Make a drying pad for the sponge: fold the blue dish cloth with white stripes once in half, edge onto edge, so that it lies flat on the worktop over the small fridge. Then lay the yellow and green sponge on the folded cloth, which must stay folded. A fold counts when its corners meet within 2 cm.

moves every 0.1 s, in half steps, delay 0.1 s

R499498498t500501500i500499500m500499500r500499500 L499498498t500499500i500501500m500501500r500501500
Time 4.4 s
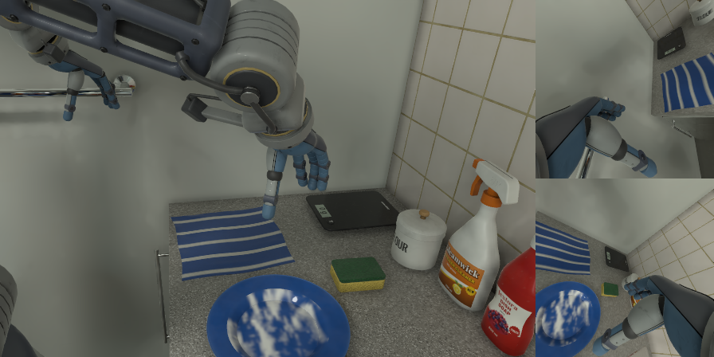C527 R512561361500600500553500585081t513490603i518589604m503590605r489590602e423496325 L421557430500600500447500415080t513510603i518411604m503411605r489410602e355497347

R499508511500498500500t500512501i500488501m500488500r500488500 L505508493500498500500t500489501i500512501m500512500r500512500
R496522532500494500500t500511501i500486501 L517524486500494500500i500514501
R495538556500488500500t500514500i500487500m500488500r500489500 L530542483500488500500t500486500i500513500m500512500r500512500
R495552575502480499500t500512500i500489500m500488500r500489500 L540556482502480499500t500488500i500511500m500512500r500512500
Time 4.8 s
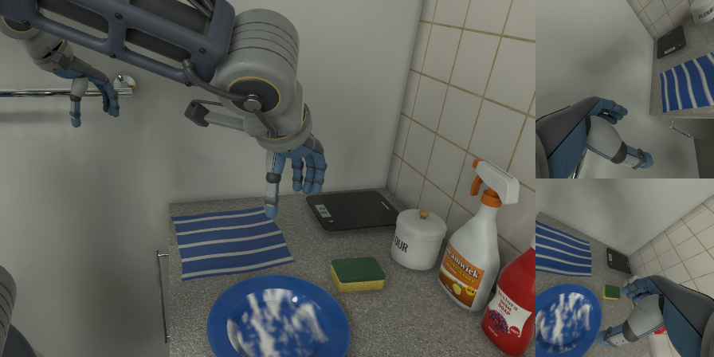C527 R512564366500600500550500586066t513500604i518577605m503579605r489579602e424496326 L424561429500600500450500414066t513501604i518423605m503421605r489421602e356497348

R494562586502472499500t500511500i500494500m500488500r500488500 L547564484502472499500t500488500i500506500m500512500r500512500
R493564592500468500500i500495500m500495500r500495500 L547568487500468500500t500493500i500505500m500505500r500505500
R494566593501468502500t500501500i500499500m500499500r500495500 L546572490500466500500t500499500i500501500m500501500r500504500
R496566595503468500500t501510499i500494499m500498499 L546572493502468499500t500490499i500506499m500502499
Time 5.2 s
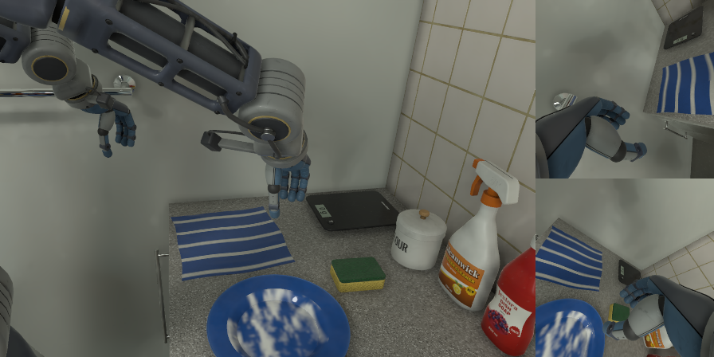C527 R511578385500600500531500595045t513511604i518568605m503568605r490569602e435497332 L434576426499600500469500405044t513488604i518432605m503432605r490432602e364496353

R493566597502468499500t500499500i500499500m500499500 L547570500502468499500t499500500i500501500m500501500
R493568597502470499500t501512498i500493499m500495499r500499500 L548570504502468499500t501488498i500507499m500505499
R494568599503470500500t499497500i500500501m500498500 L548572504502470499500t500503500i500500501m500501500
R494568599503470500500i500501500m500499500 L546572506502470499500i500499500
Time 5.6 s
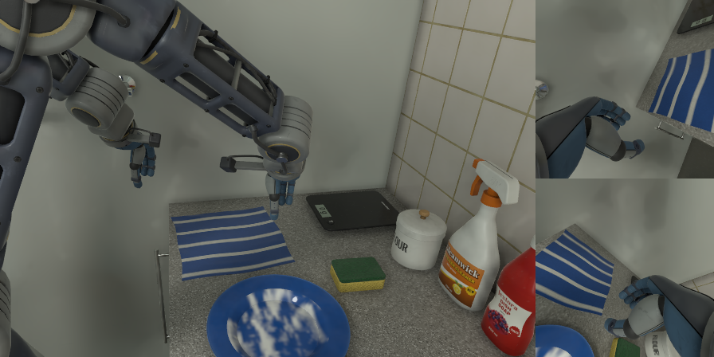C527 R510594407500600501508499600034t513518604i518563605m503565605r490566602e450503344 L445592426499600501492501400034t513482604i518437605m503435605r490434602e375498378

R493568597502470499500 L546572506502468499500
R494568596502470499500i500501500 L546572506502468499500i500499500
R494564593502472499500 L544570505502472499500
R494558586502474499500 L539564506502474499500
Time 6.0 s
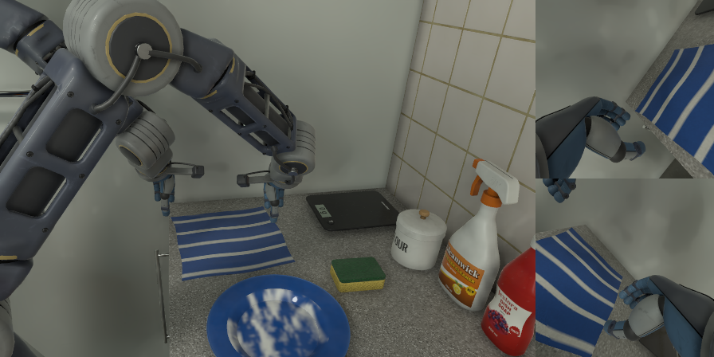C527 R509609429499600501484498599040t512513604i518566605m503565605r490566602e465515357 L456609428499600501515501401040t512487604i518434605m503434605r490434602e392509397

R494546568502480499500 L531550503502478499500
R494532546502486499500 L521534501500486500500
R498516525501492502500 L511518501500492500500
hold
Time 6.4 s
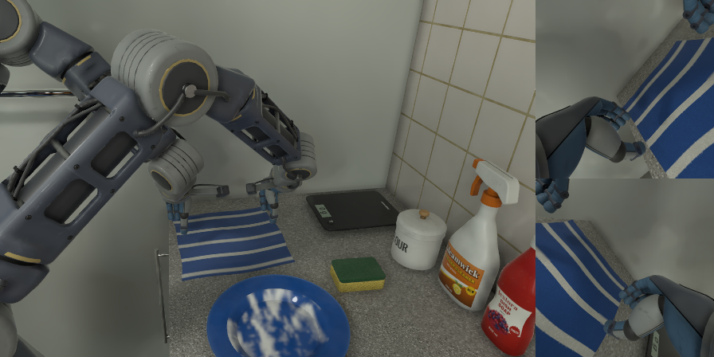C527 R508619442499600502471498596040t512513604i518566605m503565605r490566602e472526368 L462619428499600502529502404040t512487604i518434605m503434605r490434602e405519404

hold
R497498497
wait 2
R497496497 L497496497
hold
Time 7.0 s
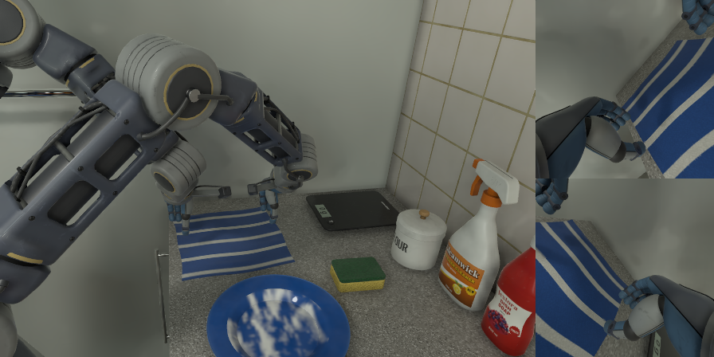C527 R508619443499600502470498596040t512513604i518566605m503565605r490566602e473528369 L462619429499600502530502405040t512487604i518434605m503434605r490434602e406520404

hold
R499502498 L499502498
R504520499 L506520501
R508540501 L511540501
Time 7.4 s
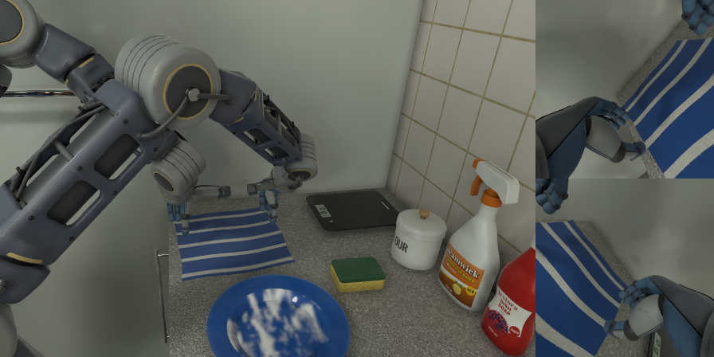C527 R508619443499600502470498596040t512513604i518566605m503565605r490566602e473528369 L462619428499600502530502405040t512487604i518434605m503434605r490434602e406520404

R506546501 L507546499
R502540499 L502540499
R499528498 L499530498
R499520498 L499520498
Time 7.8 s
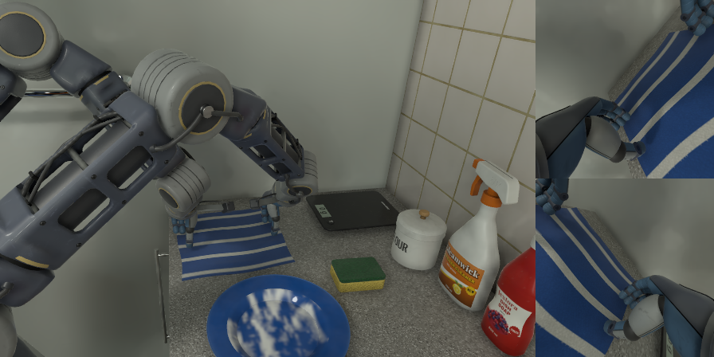C527 R510628443499600502470498596040t512513604i518566605m503565605r490566602e477533371 L464628429499600502530502405040t512487604i518434605m503434605r490434602e411525407

R499508498 L499508498
R499508498
Rt500501501 Lt501500501
hold
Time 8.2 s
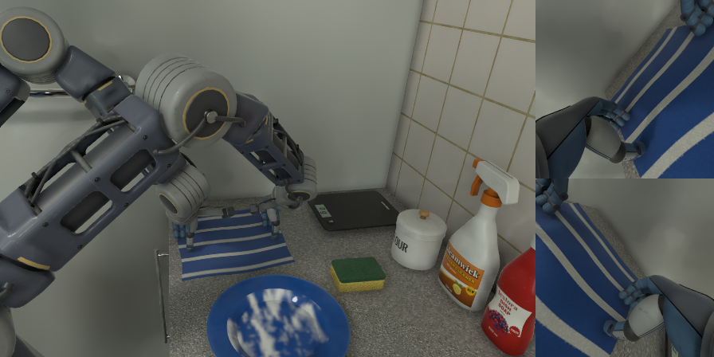C527 R510630443499600502471498596041t513512604i518566605m503565605r490566602e478534371 L464630429500600502530502405040t512487604i518434605m503434605r490434602e412526407

Rt500505501i500495500m500495500r500495500 Lt501495501i500505500m500504501r500505500
Rt500505500
Ri500495500r500495500 Li500505500m500505500r500505500
Rt500505500i500495500m500495500r500494500 Lt501495500i500505500m500506500r500505500
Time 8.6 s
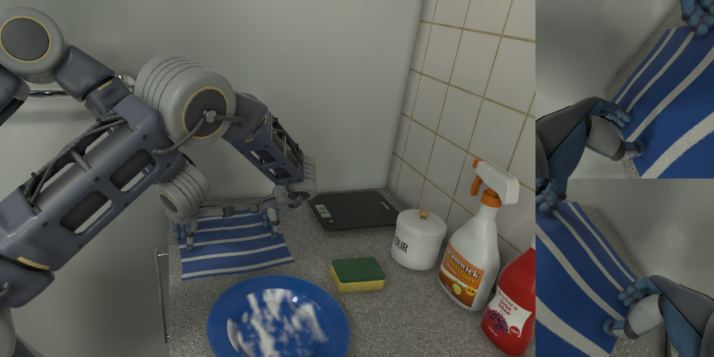C527 R510630443499600501471498596036t513513605i518561605m503561605r490562602e477534371 L464630429500600501530501404035t512486605i518439605m503437606r490438602e412526407

Ri500495500r500494500 Lt501494500i500505500r500505500
Rt500501500i500495500m500496500r500494500 Li500505500m500505500r500505500
Ri500495500m500496500r500494500 Lt501493500i500505500m500505500r500506500
Ri500495500m500496500r500494500 Lt501492500i500505500m500505500r500505500
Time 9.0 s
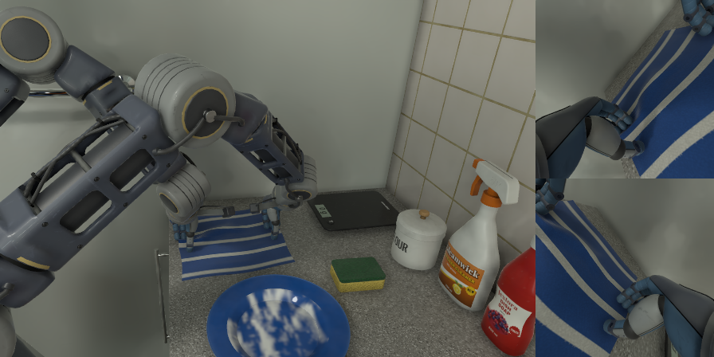C527 R510630443499600501471499596031t513513605i518556605m503557605r490555602e477534371 L464630428500600501530501404029t511485605i518444605m504443605r490444602e412526407

Ri500494500m500496500r500494500 Li500506500m500505500r500506500
Ri500494500m500495500r500494500 Lt501496499i500506500m500505500r500506500
Ri500494500m500495500r500494500 Li500506500m500505500r500506500
Ri500494500m500495500r500494500 Li500506500m500505500r500506500
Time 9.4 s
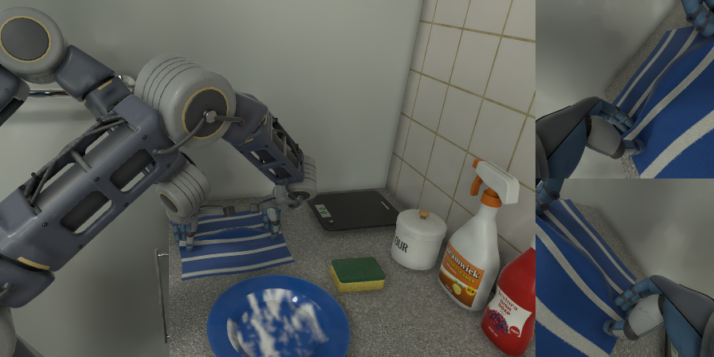C527 R510630443499600502471498596026t513512605i518549606m503551605r490548603e477534371 L464630428500600501530501404021t511484605i518451606m504449605r490451603e412526407

Ri500493500m500495500r500494499 Li500506500m500505500r500506500
Ri500493499m500495500r500494499 Li500506499m500505500r500506500
Ri500493498m500495500r500495500 Li500507498m500505500r500506499
Rm500495500 Lm500505500
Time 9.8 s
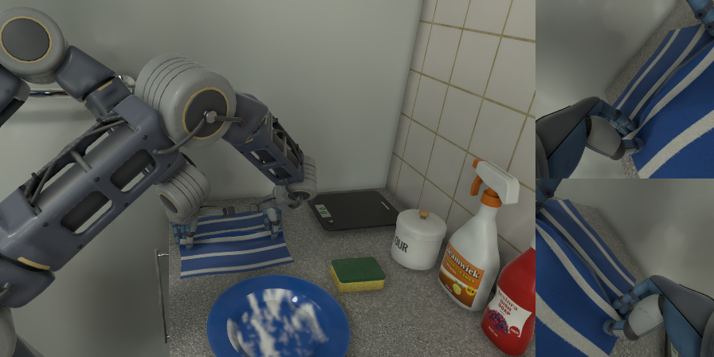C527 R510630443499600502471498596019t513513605i518542605m503545605r489540602e478534371 L464630429500600502530502405012t512481604i518458605m504456605r489458603e412526407

Rm500495500 Li500503499m500505500r500503500
Rm500495500 Lt501497500i500500501m500502500
Rt500514498i500499499m500499499 Lt502482496i499505497m500502498
Rt502530492i499490495m500496496 Lt504468489i498514493m501506496
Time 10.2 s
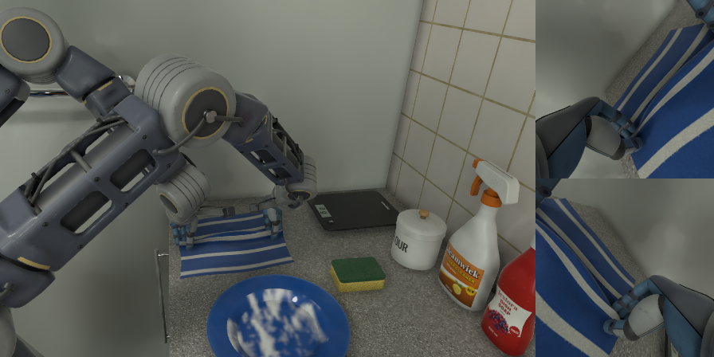C527 R510630443499600502471498596014t513513605i518538604m503540605r489538603e477534371 L464630429500600502530502405007t512480604i518461604m504461605r489461602e412526407

Rt504542483i498483490m501492494 Lt505461480i497520488m501510494
Rt505536483i498482490m501491495
Lt505464481i497520488m499510495
Rt505533483i497480487m501492497 Lt505464480i497521487m501510495
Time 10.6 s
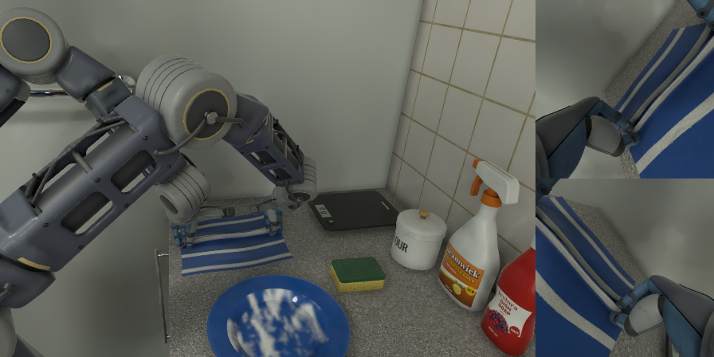C527 R510631443499600502471498596000t513527603i517537604m504536602r489538603e478534371 L464630429500600502530502405000t513473603i518463604m504464603r489462602e412527407

R499502498t505535482i497480487m501491496 L496500501t505463480
R497482500t505535481 L496482501e491494502
R497460500t505535481 L496460501e480482498
R498440501t505535481 L497442503t505463479
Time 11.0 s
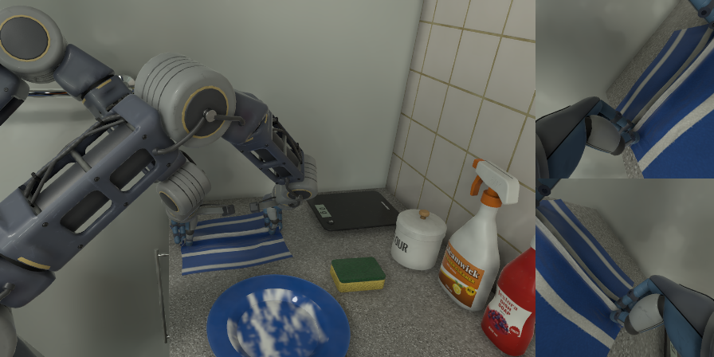C527 R509628443499600502471498596000t513528603i518538604m504536604r489538603e477534371 L464628429499600502530502405000t513471603i518462604m504465604r489462602e412526407

R498436504 L497436503
R495436509 L495436507
R493438516 L492438515
R491444526502498499500t505535480 L489446527501500502500
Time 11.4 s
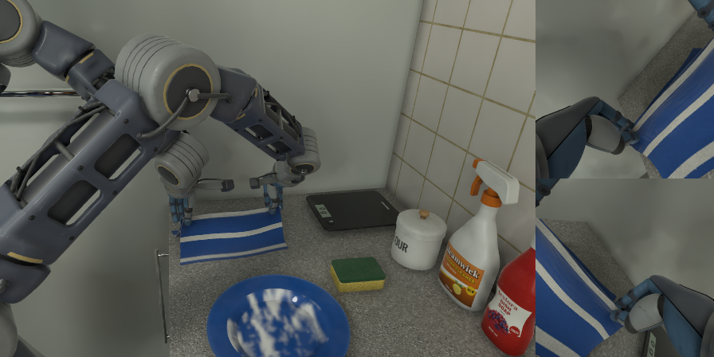C527 R509615445499600502471498596000t513529603i518538604m504536604r489538603e473528369 L463615430499600502530502405000t513471604i518461604m504465604r489462602e405519404

R487452537 L485454538504500502500
R483466548503500500500 L482466547
R481474552504500502500 L481472552503500500500
R481478555504500502500 L481478555504500502500e480500517
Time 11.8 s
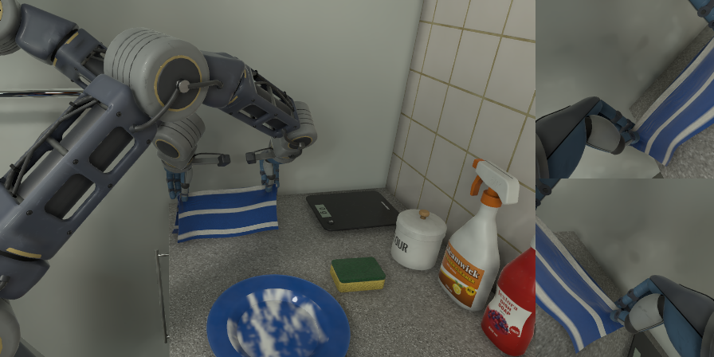C527 R506606454499600504470496595000t513529603i518538604m504536604r489538603e469526372 L460606440499600504530504405000t513471604i518461604m504465604r489462602e400515403

R482478554504500502500 L481478555506500501500
R483482548503500500500 L483482548
R485484538503500500500 L485484538503500500500
R491490520 L490490522
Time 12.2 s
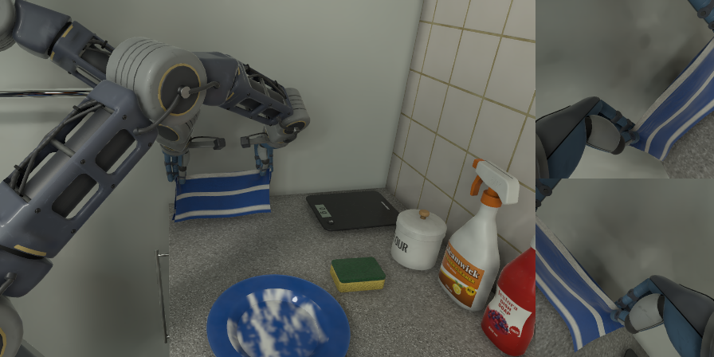C527 R503602466498600506470494595000t513530603i518538604m504536604r489538603e467530378 L457602451498600506530507405000t513471604i518461604m504465604r489462602e396515406

R497496505
R499496498502500499500
hold
hold
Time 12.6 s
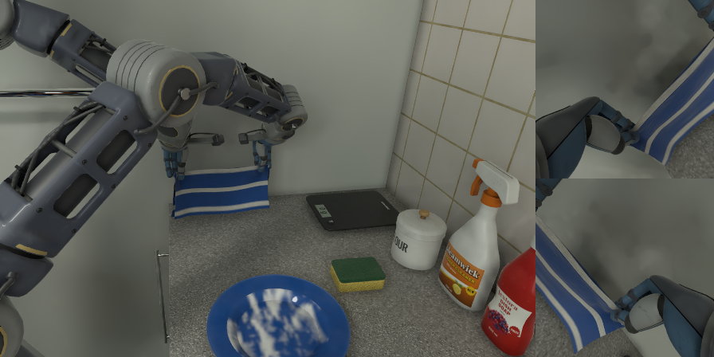C527 R502601467498600507470493595000t513530603i518538604m504536604r489538603e467531379 L456601453498600507530507405000t513471604i518461605m504465604r489462602e395514406

hold
R499500498 Li496523486
hold
R500500500 L500500497
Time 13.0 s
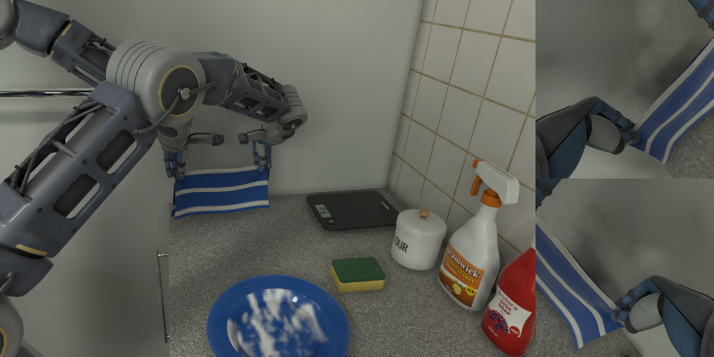C527 R502601467498600507470493595000t513530603i518538604m504536604r489538603e467531379 L456601453498600507530507405000t513471604i518461605m504465604r489462602e395514406

hold
R500498497
hold
hold
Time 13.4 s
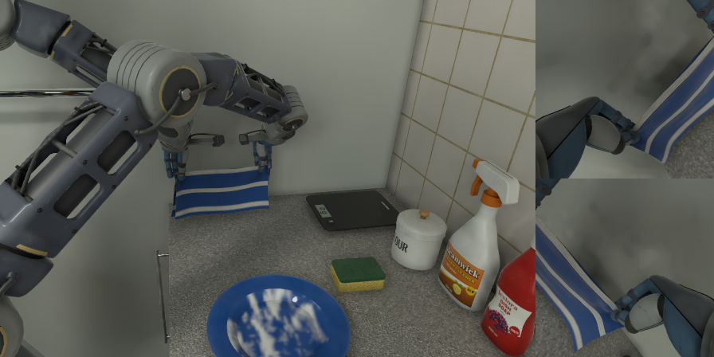C527 R502601467498600507470493595000t513530603i518538604m504536604r489538603e467531379 L456601453498600507530507405000t513471604i518461605m504465604r489462602e395515406

hold
hold
hold
hold
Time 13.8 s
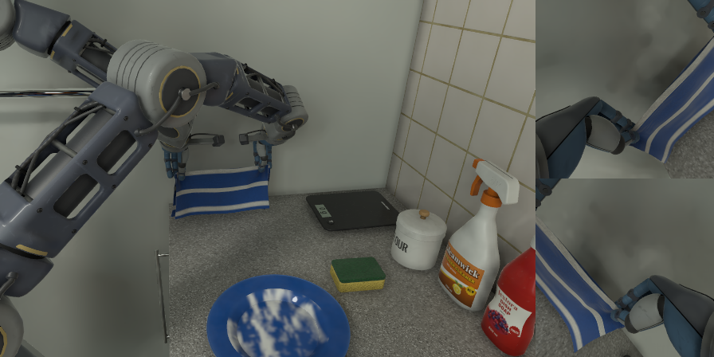C527 R502601467498600507470493595000t513530603i518538604m504536605r489538603e467531379 L456601453498600507530507405000t513471604i518461605m504465604r489462602e395515406

hold
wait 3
R505510478501500502500e502496493 L505510478503500500500
R511524457504500502500 L511524457
R516528445506500501500 L515530446504500502500
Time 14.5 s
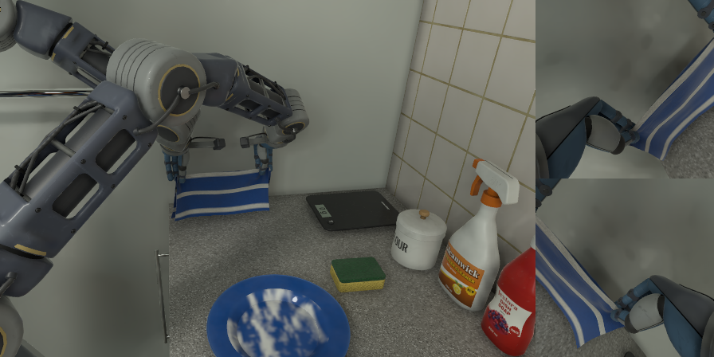C527 R503603464497600508470492595000t513530603i518538604m504537605r489538603e467530379 L457603450498600508530508405000t513471604i518461605m504465604r489462602e396515406

R515528443506500501500 L515530443505500503500
R518528441507500502500 L517530439507500502500
R518530438508500504500 L518528438508500501500
R519528435508500504500 L519528435510500502500
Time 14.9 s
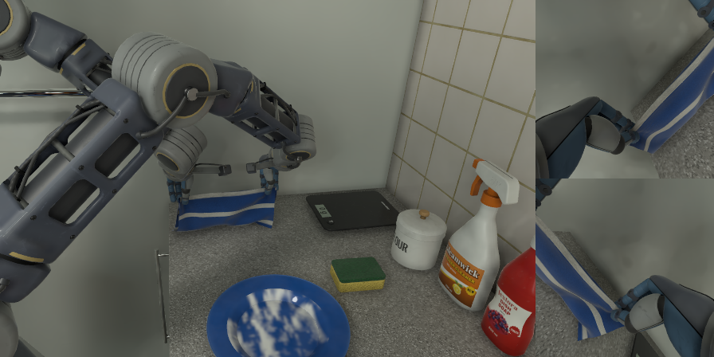C527 R506609454497599512470488595000t513530603i518538604m504537605r489538603e472528370 L461609439496599511530512405000t513471604i518461605m504465604r489462602e403517403

R519528435510500502500 L519528435511500504500e545522488
R518528438511500504500 L517528436511500504500
R518530438511500504500 L517530439511500504500
R517532442514500504500 L517532442512500505500
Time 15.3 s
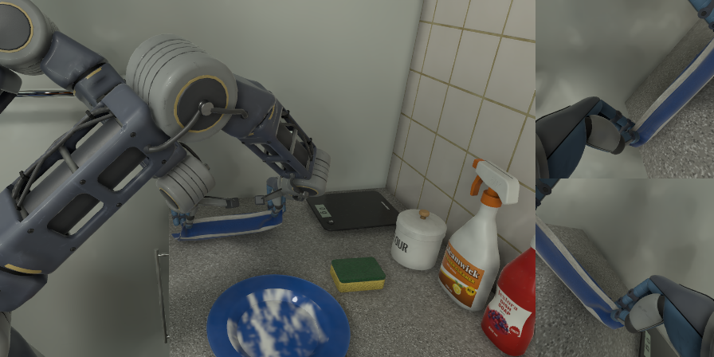C527 R511617439494598520471479593000t513530603i518538604m504536605r489538603e479527360 L465616424494598520529521407000t513471604i518461605m504465604r489462602e412521400

R516534448515500506500 L515534446514500504500
R514534452515500506500 L513534450517500504500
R513532456514500504500 L511532457515500506500
R509524461510500502500 L510526463510500502500
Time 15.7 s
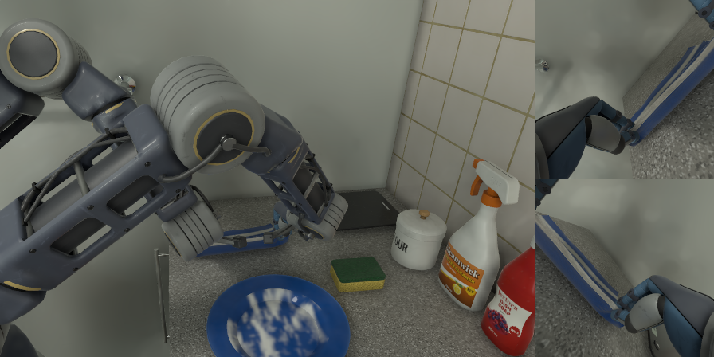C527 R515624428490595531472467590000t513530603i518538604m504537605r489538603e487532350 L469624413490594531528533410000t513470604i518461605m504464604r489462602e424529394

R507516471507500502500 L508518470506500501500
R503508485 L503508482
R499502493
hold
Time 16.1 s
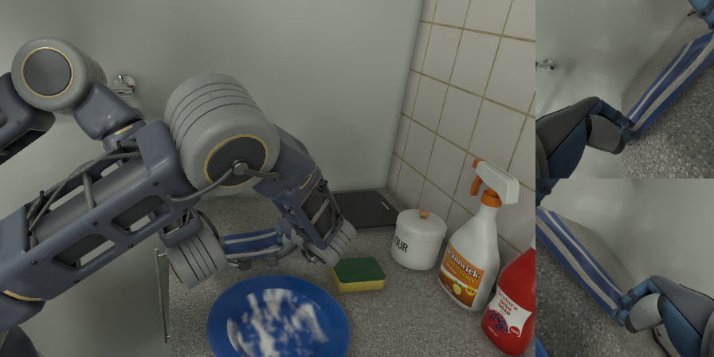C527 R516628423489593535473463589000t513530603i518538604m504537605r489538603e491535345 L470627408489593535528536411000t513470604i518461605m504464604r489462602e430534390

hold
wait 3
R498496501 L496498501
hold
R497496500
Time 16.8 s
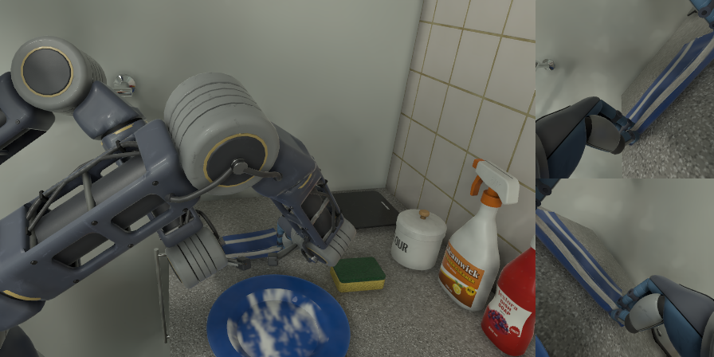C527 R516627423489593535472463589000t513530603i518538604m504537605r489538603e491535345 L470627408489593535528536411000t513470604i518460605m504464604r489462602e430534390

Lt505464479
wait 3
R497498497t505530483i497482489m501493494r500502500 L497498497t504467482i497520488m501506495r500498500
R499496496t502515494i499497497m500505499r500507500 L499496496t501483493i499504497m500494500r500493500
R501496494t500495500i500515501m500516501r499519500 L499496493t500504500i500486501m500483502r498481500
R501496494t500487502i500519501m500518501r500519501 L499496493t499513502i500482501m500481502r499480500
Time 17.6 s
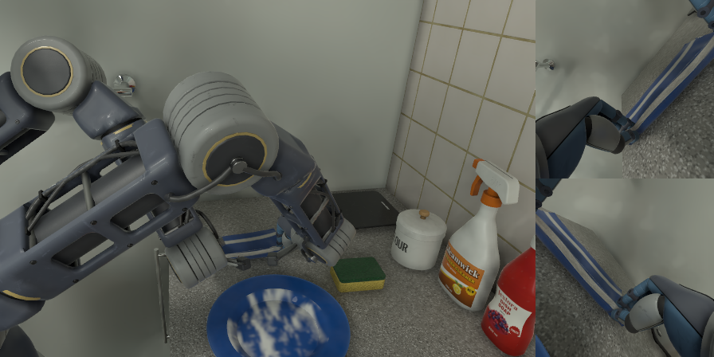C527 R516627423489593535472463589000t513531603i518540604m503539604r489540602e491535345 L470627408489593535528536411000t513469603i518459605m504463604r489460602e430533390

R499496493t500483502i499521500m500516500r501512500 L501496494t499517502i499480500m500484500r500486500
R499494493t500489502i500512500m500512500r501508499 L501494494t499511501i499488500m500488500r501492500
R501492492i500504500m500506500r500504499 L499492493t500504500i500496500m500494500
R502486490t500499500 L499488490
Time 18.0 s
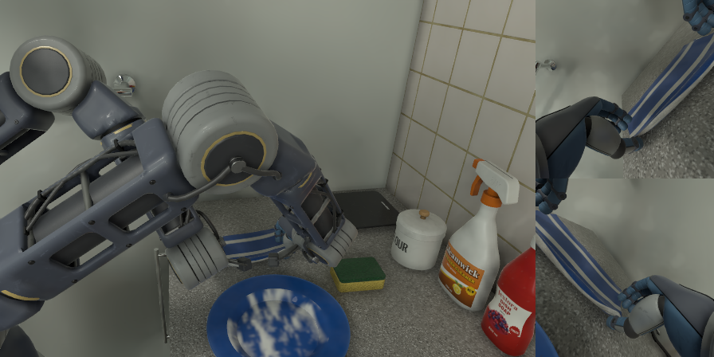C527 R516627421489593535472463589029t513518604i517561605m503558605r490558602e491534344 L471627407489593535528536411028t512482605i517439605m503442605r489441602e430533389

R503478487t500501500 L501478486i500501500e493492501
R500466487496500498500 L503466487496500498500
R499448496485500494500 L500448497486500496500
R497432505475500492500 L497434505475500492500
